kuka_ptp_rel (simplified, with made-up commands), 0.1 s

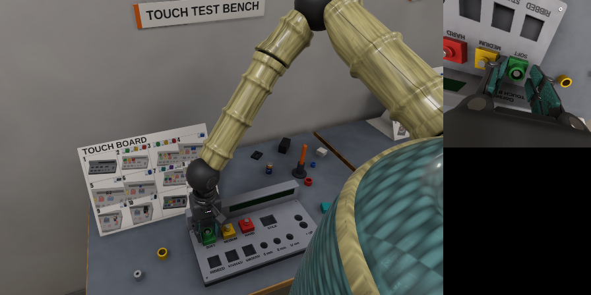R joints 116 6 43 119 -84 -41 108, 538 65 79, 1 0 -100, 16 99 0, 45. Torso joints 742. Base. Camera 48 269 799, 70 -37 -61, -48 -88 -1

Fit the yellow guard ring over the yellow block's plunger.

PTP_REL {A1 0.66, A2 0.26, A3 1.62, A4 -0.39, A5 2.04, A6 -1.49, A7 -1.26}
SET_torso({t1 -1.9})
